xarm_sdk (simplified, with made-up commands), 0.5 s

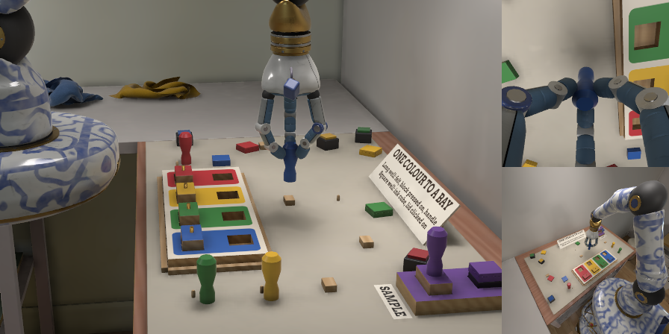R 498 -98 135, 1 0 -100, -78 63 -1, 19, tips 0 -18 146, 15 9 146, -15 9 146. Base. Camera 297 -1231 507, 12 94 -33, 99 -12 0
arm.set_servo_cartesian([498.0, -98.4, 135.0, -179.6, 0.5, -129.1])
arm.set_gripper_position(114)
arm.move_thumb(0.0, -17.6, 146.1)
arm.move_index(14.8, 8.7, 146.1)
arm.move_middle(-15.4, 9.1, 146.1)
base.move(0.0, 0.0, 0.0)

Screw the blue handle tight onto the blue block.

arm.set_servo_cartesian([396.1, -167.4, 138.1, -180.2, 0.3, -135.3])
arm.set_gripper_position(25)
arm.move_thumb(0.0, -7.5, 142.2)
arm.move_index(1.6, 1.1, 139.2)
arm.move_middle(-1.4, 1.3, 139.1)
